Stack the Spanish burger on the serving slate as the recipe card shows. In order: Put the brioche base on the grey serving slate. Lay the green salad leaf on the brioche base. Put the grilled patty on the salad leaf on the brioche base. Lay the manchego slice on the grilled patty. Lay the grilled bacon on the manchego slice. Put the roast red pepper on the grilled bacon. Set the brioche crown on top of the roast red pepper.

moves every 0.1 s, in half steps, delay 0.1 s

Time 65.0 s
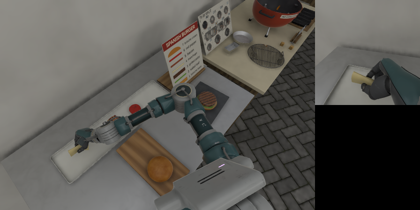C556 R420702326458582460432501573000t517537623i516554624m506545563r490543556l478542551e533651361

R523472511500506500500
R542460527499514502500
R560460545498520504500i501495499e566482519
R574472558496524503500i501495498e584490519
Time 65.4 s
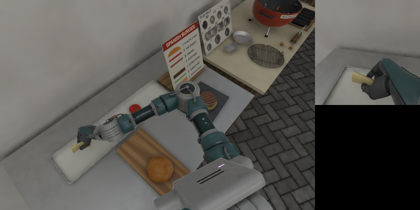C556 R427696330455581463437500578000t517537624i517554624m506545563r490543556l478542551e542649364

R582484565496526503500t499509497i501492497e590494515
R586498565498526504500t499510497i501491497e596504509
R589504564498526504500t499511496i501490496e597504503
R590506562498526504500t500510497i502491497
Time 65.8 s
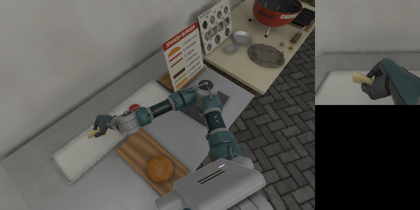C556 R444694344446579471453500588000t517538624i516554625m506545563r490543556l478542551e561648366

R592508558499526502500t499505499i501496499
R594508555500526500500m500500501
R594506553500526500500r500500501l501500501e594498481
R594506553500526500500m500499502e594492477
